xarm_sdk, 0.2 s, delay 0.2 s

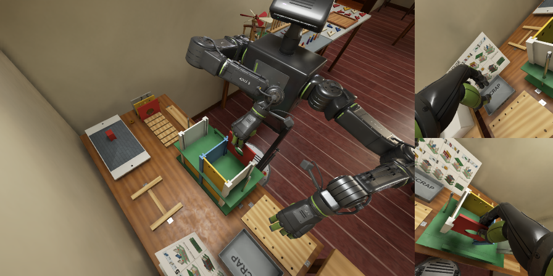R 364 103 321, 1 -1 -100, 99 -16 1, 1, tips 15 38 124, 25 53 126, 6 55 125, -10 43 56, -22 42 51. L 492 373 308, 0 -1 -100, -95 32 -1, 21, tips 15 -29 124, 24 -64 126, 7 -65 125, -10 -41 66, -22 -39 60. Base. Camera 760 285 939, -42 -39 -82, -72 70 4
right.set_servo_cartesian([363.5, 103.3, 321.0, 179.4, 0.6, 80.8])
right.set_gripper_position(9)
right.move_thumb(15.4, 37.6, 124.4)
right.move_index(24.7, 52.6, 125.9)
right.move_middle(6.2, 54.7, 124.8)
right.move_ring(-10.0, 43.1, 55.8)
right.move_little(-21.5, 41.5, 51.0)
left.set_servo_cartesian([491.7, 372.9, 307.6, -179.6, -0.7, -108.7])
left.set_gripper_position(183)
left.move_thumb(15.0, -28.9, 124.0)
left.move_index(23.7, -64.4, 125.6)
left.move_middle(6.7, -64.8, 125.3)
left.move_ring(-10.1, -40.5, 66.1)
left.move_little(-21.6, -38.7, 59.7)
base.move(0.0, 0.0, 0.0)

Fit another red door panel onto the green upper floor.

right.set_servo_cartesian([364.9, 102.6, 267.0, 179.5, 0.5, 80.7])
right.set_gripper_position(0)
right.move_thumb(18.9, 52.7, 119.4)
right.move_index(22.3, 44.2, 122.1)
right.move_middle(5.9, 48.4, 121.9)
right.move_ring(-10.1, 43.4, 55.5)
right.move_little(-21.1, 41.5, 51.1)
left.set_servo_cartesian([492.7, 372.5, 307.7, -179.6, -0.7, -108.7])
left.set_gripper_position(184)
left.move_thumb(15.0, -28.1, 124.1)
left.move_index(23.7, -65.2, 125.6)
left.move_ring(-10.2, -40.7, 65.9)
left.move_little(-21.1, -38.8, 59.3)
